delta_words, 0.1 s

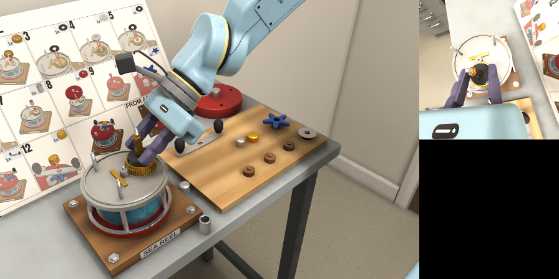R -116 327 435, -65 62 -44, -57 -1 82, 34. Camera 449, -1 59 81, 100 1 0

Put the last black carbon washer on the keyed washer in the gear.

R right 0 close 34
